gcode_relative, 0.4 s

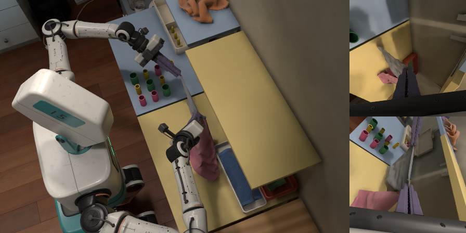R 477 40 245, 50 67 -55, 74 0 67, 3. L 478 253 247, 55 -58 -60, 74 0 67, 3. Base. Camera 267 -600 1515, 9 46 -88, 93 -35 -9

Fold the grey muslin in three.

T1 G91 G1 X13.1 Y1.1 Z1.8 A0.1 B-2.4 C0.3 S0.0
T2 G91 G1 X12.2 Y1.9 Z0.7 A-0.1 B-3.2 C-0.3 S0.0
